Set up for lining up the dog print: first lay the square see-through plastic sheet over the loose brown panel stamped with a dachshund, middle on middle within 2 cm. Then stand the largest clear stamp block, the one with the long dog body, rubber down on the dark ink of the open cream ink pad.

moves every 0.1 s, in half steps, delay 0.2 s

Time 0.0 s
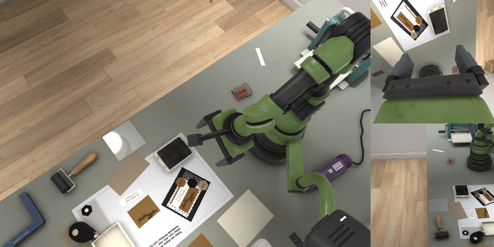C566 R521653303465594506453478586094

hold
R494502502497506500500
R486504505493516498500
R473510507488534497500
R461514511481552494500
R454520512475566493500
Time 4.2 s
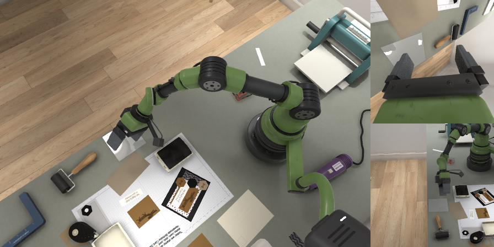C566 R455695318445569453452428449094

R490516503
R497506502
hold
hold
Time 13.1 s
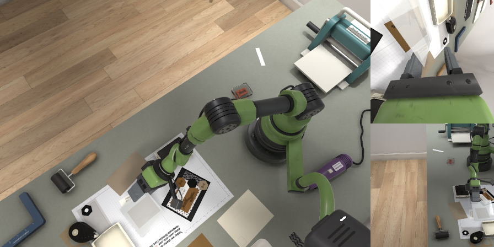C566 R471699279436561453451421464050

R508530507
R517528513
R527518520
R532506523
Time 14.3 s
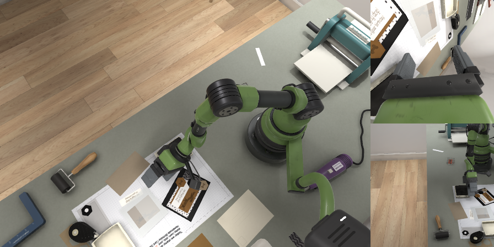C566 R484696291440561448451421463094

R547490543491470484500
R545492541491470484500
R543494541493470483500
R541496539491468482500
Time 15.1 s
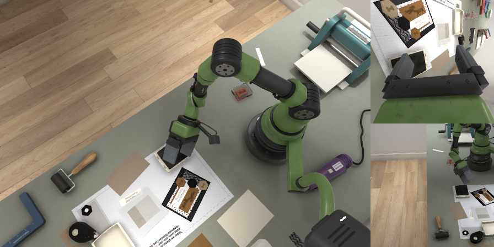C566 R500692306476561425452425455094

R545500544501462477500
R547500547504460475500
R551500552505458474500
R553500555510456473500
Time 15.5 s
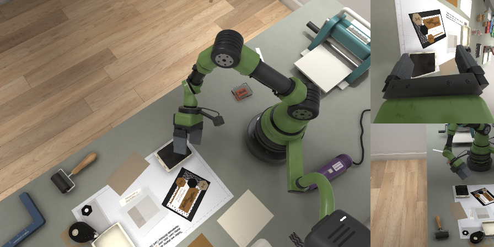C566 R508691314500562421453431445094

R557502560513452473500
R560504565517448473500
R566504573521442472500
R569506580527438473500
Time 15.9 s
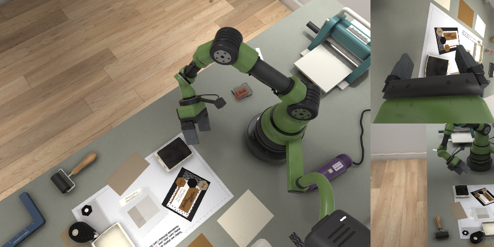C566 R518691324531563429460441430094

R573506588534434475500
R576508596537430480500
R579510603541428485500
R580512608543428491500
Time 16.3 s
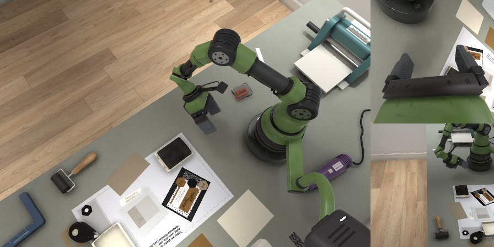C566 R530692338563564456481458411094

R578516612542432499500
R575518609538436504500
R568522599530446507500
R559524583523458508500
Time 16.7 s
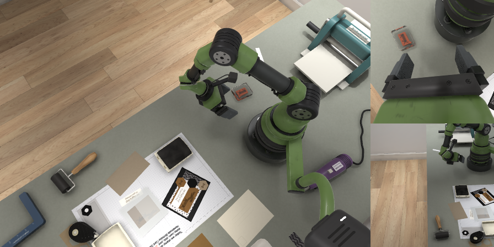C566 R545694357577564504519483403094

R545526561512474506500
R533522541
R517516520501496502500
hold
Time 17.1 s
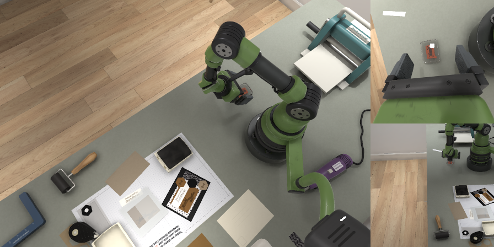C566 R556698373569564534545499411094

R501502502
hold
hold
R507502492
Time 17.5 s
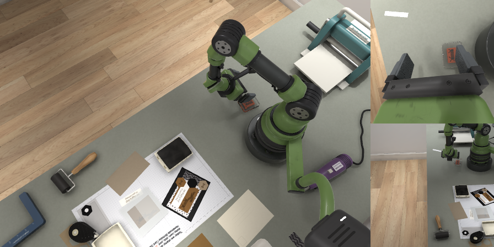C566 R558700375568564536547500412094

R517506483500502500484
R531516467500506500500
R539526459500508500500
R536536461
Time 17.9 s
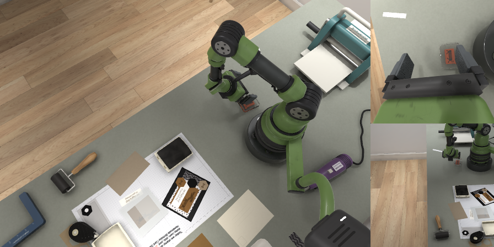C566 R560701374568564535546500411094

R527540470
R515538484500502500500
R507530492
hold
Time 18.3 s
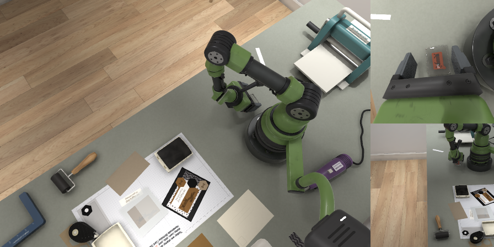C566 R566707367569564534544500410078

hold
R500502500
R500502500500500500460
R500500500500500500460
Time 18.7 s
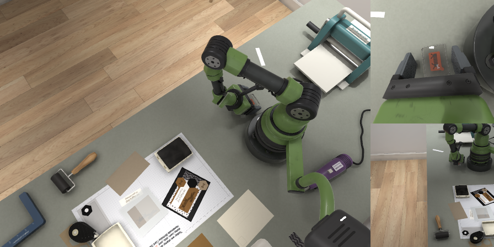C566 R566710367569564533543500410078

R500500500500500500460
R500500500500500500460
R500500500500500500490
R500500500500500500490
R500500500500500500490
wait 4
R494488502
R486474501
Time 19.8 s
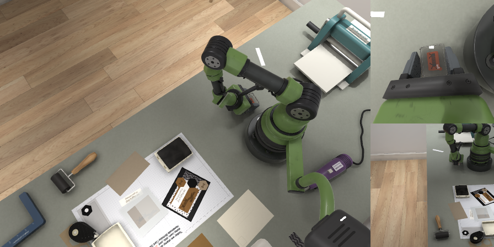C566 R566710367569564533543500410053

R464460489500496500500
R444452474500492500500
R427456459500476500500
R420464452500460500500
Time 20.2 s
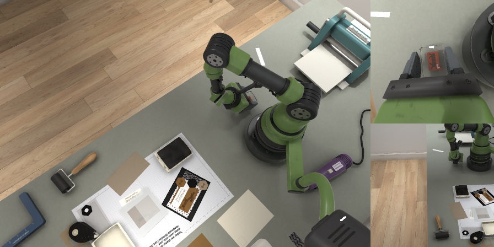C566 R562705366569564534544500410053

R416474447499442498500
R414482444499434498500
R416486443500428500500
R417490445500424500500
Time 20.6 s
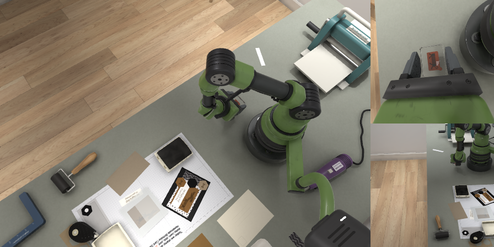C566 R548699357557564551566500425053

R418494446500422500500
R418496446500422500500
R420498445498420501500
R420498442498420501500
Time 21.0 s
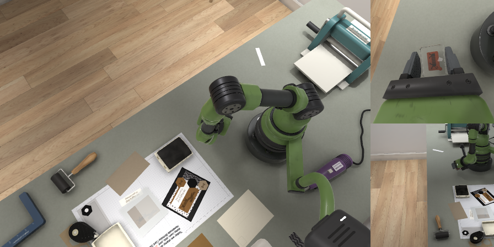C566 R533697347528564572593500463053

R418500439500420500500
R415502436500422500500
R410506429500422500500
R409508423498424501500
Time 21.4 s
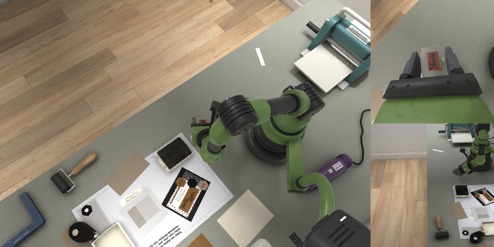C566 R519697337491564576599500511053

R409514421500432503500
R415518426501444502500
R433520443500466500500
R457520462
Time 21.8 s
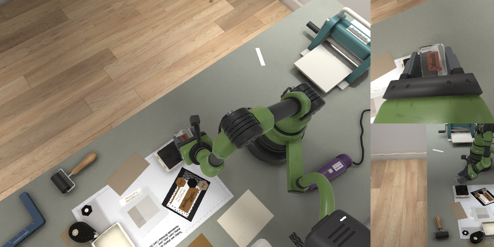C566 R503699323459564565585500553053

R477514479498494501500
hold
hold
hold
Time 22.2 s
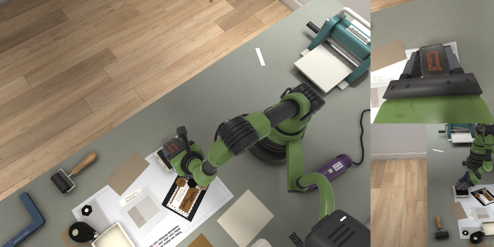C566 R495702317453564560579500562053

hold
R498508501
R498514501
R498520501
R500518500
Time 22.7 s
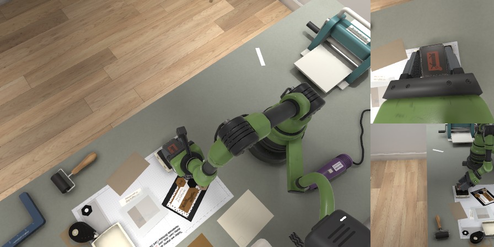C566 R495702317452564560579501562053

R500514500500500497500
R500506500
hold
R500500500500500500500
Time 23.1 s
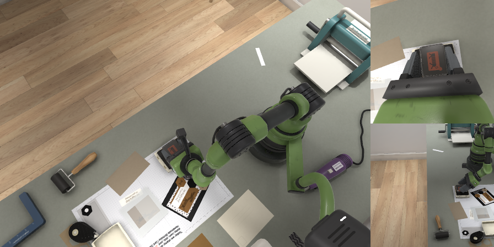C566 R495705317452564560579500562053

hold
R500502500500500500540
R500502500500500500540
R500500500500500500534
hold
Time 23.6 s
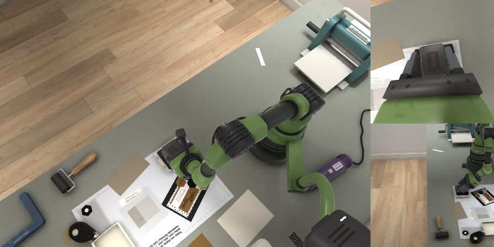C566 R495705317453564560579500562059

hold
R503488498
R507470492
R515442479
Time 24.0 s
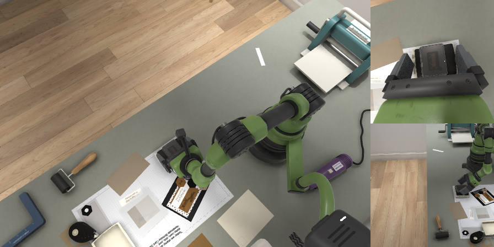C566 R495705317453564560579500562093

R525422467
R534412455
R540416450
R535436457
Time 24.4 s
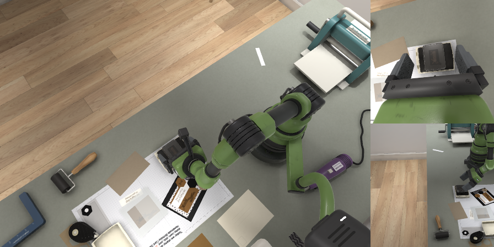C566 R497697314453564560579500562093

R526456468
R514478485
hold
hold
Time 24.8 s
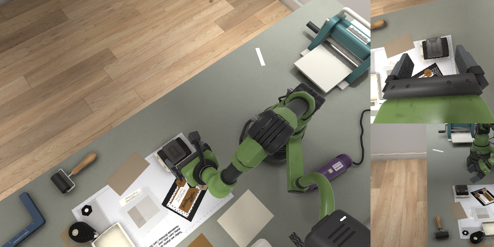C566 R504684306452564560578500562093

hold
hold
hold
hold
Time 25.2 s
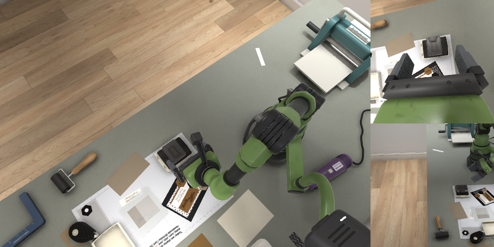C566 R504683305453564560579500562093

hold
hold
hold
hold
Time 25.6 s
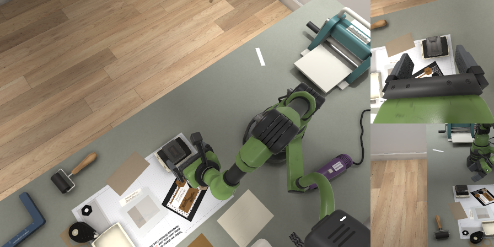C566 R504683305453564560579500562093

hold
hold
hold
hold
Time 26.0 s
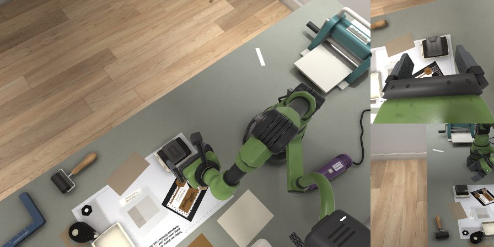C566 R504683305453564560579500562093

done
